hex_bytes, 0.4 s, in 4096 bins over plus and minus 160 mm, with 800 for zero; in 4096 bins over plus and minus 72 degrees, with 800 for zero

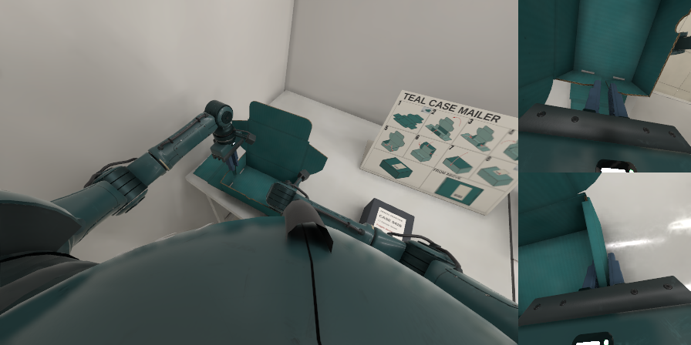R 105 593 316, 25 87 43, 86 0 -50, 14. L -92 540 427, 9 99 -9, -50 -3 -86, 15. Base. Head 11 54. Camera 1378, 0 81 59, 100 0 0

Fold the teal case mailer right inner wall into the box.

8038007FB8008007FEAB9800800800800800800D85800800800800800
